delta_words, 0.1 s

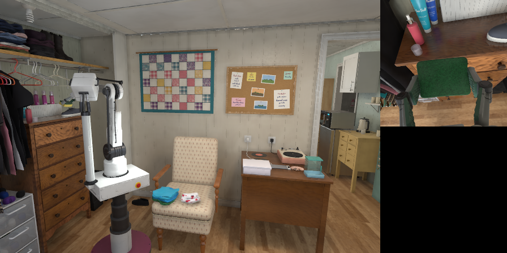R -1113 118 1984, -80 58 15, 19 0 98, 85. Base. Camera 1528, 0 17 99, 100 0 0

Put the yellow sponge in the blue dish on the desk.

R near 1 tipaway 0 close 1 B481487460
